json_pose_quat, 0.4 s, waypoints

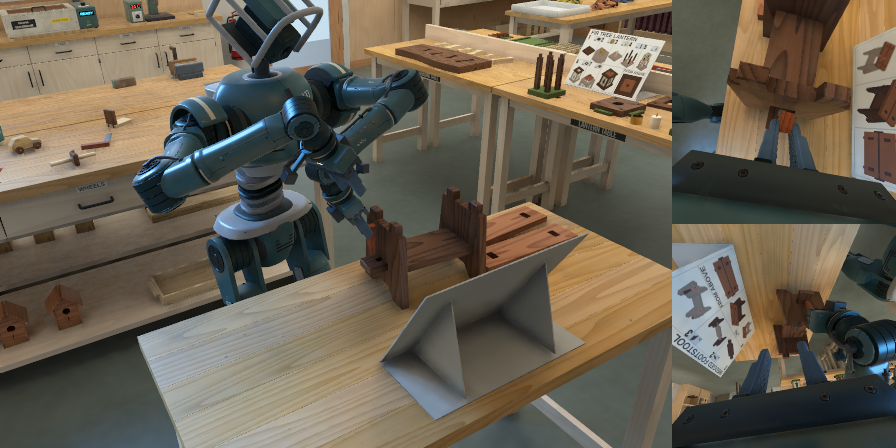R 474 -136 1232, 0 56 -83, -100 1 0, 38. L 378 2 1037, 18 45 -87, 94 -34 1, 15. Base. Camera 1246 -897 1726, -65 60 -47, 70 72 -4
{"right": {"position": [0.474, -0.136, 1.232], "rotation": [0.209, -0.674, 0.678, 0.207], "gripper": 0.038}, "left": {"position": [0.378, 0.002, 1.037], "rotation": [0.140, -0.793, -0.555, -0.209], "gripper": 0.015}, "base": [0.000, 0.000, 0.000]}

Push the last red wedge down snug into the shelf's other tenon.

{"left": {"position": [0.383, 0.016, 1.032], "rotation": [0.141, -0.791, -0.559, -0.204], "gripper": 0.001}}
